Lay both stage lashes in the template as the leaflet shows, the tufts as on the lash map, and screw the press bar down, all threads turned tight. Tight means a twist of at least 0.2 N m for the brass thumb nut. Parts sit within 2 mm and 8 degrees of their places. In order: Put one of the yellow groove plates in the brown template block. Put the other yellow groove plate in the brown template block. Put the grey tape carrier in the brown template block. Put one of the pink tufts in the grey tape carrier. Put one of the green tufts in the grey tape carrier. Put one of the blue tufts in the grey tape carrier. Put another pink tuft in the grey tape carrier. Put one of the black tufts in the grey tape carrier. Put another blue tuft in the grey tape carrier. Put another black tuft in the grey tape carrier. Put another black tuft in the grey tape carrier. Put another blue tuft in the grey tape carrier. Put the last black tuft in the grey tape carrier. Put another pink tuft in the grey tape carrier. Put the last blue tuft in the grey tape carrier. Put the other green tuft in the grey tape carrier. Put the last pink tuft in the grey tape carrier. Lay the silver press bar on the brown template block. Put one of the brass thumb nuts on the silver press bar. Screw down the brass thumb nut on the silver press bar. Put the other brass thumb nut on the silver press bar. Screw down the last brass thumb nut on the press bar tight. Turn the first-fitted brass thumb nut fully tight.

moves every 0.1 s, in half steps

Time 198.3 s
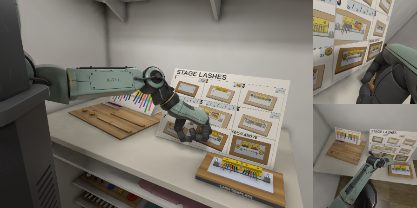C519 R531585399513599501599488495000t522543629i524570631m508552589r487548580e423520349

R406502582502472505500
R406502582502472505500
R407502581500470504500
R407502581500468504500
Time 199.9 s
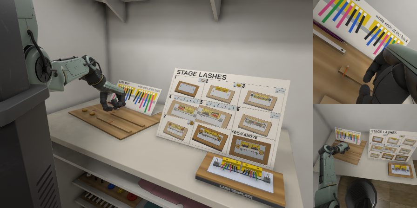C519 R447585471504600503568495574000t522543629i524570631m508552589r487548580e426520356

R407502581500478504500
R414500575501482503500
R422500568499484502500
R438508556499488502500
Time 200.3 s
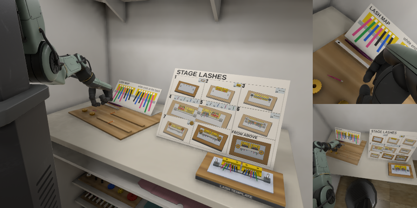C519 R429586486503600503557496582000t522543629i524570631m508552589r487548580e424518371

R454518542501492503500
R473524522
R491526509
R499516502
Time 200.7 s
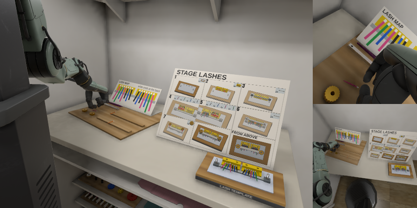C519 R424591490502600503555497583000t522543629i524570631m508552589r487548580e422516378

R500504500500498500500
hold
hold
R487512507502500501500
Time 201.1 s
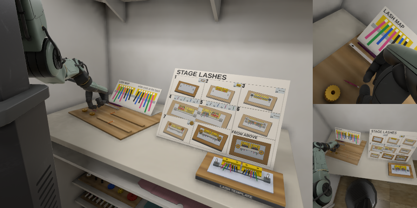C519 R424592491502600503555497584000t522543629i524570631m508552589r487548580e422516378

R478524513
R484524510
R494518504
R500508500
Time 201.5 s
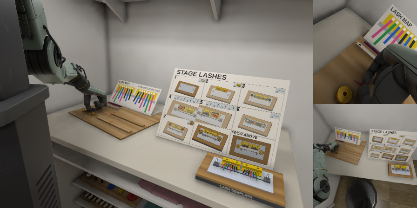C519 R421596493502600503555496584000t522543629i524570631m508552589r487548580e421515381

R501502498
hold
hold
Rt500502500i500498500
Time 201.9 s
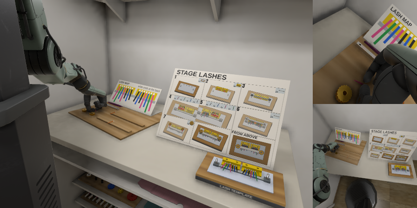C519 R421596492501600503555496584000t522543629i524570631m508552589r487548580e421515381

Rt500505500i501495500
hold
R500502500t500504500i501495500
Rt500504500i500496500
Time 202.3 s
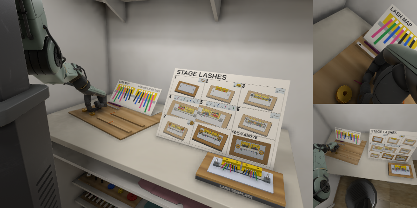C519 R421596492501600504555496584000t522548629i525565631m508552589r487548580e421515382

Rt500501499i500498499m500500499r500500499
Rt500502498i500497498m500500496r500500496
Rt501503498i501496498
Rm500500496r500500496
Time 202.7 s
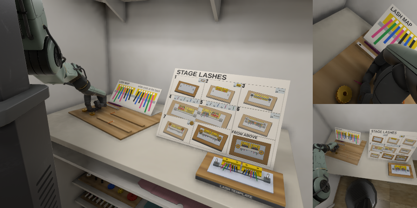C519 R421596493501600503555496584000t522547629i525564631m508552586r487548576e421515382

Rm500500496r500500497
hold
R501500498m500500497r500501497
R508488493500496500500
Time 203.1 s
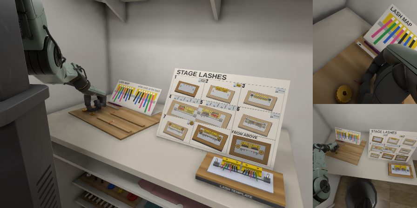C519 R421596492501600503554496584000t522547629i525564631m508552582r487549572e421515381

R515478488500490500500
R525480481500478500500
R531492475500466500500
R531496475500462500500
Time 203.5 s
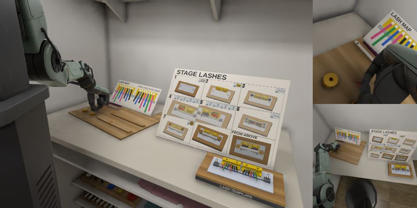C519 R427593487501600503536497593000t522547629i525564631m508552581r487550572e424517373

R528498481500462500500
R524500483500464500500
R523502482500464500500
R522500484500464500500
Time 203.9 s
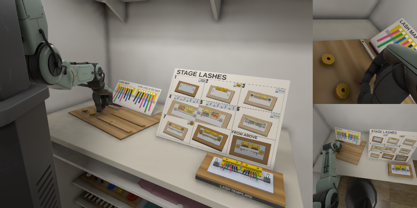C519 R432593484500600503509497600000t522547629i525564631m508552581r487550572e427518368

R522500484499462502500
R522500484499462502500
R523500482500462500500m500501499r500501499
R523500482500460500500
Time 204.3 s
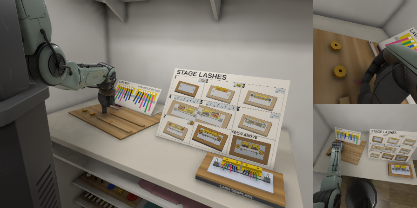C519 R437593480499600503479497598000t522547629i525564631m508553580r487550571e429518367

R523500482500458500500
R526500480500456500500
R532500476500452500500
R537506472500452500500
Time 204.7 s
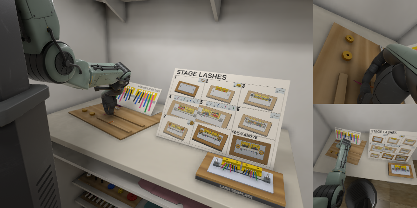C519 R443593475498600504447496585000t522547629i525564631m508553580r487550571e433517371

R539510473498456499500
R525516481497474501500
R511518492497490501500
R502514496
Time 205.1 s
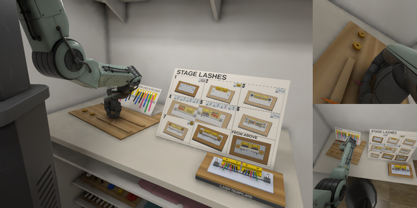C519 R448596471497600503433496574000t522547629i525564631m508553580r487550571e438516376

R500504500
hold
hold
Rt500502499i500498499
Rt500499500i500499500
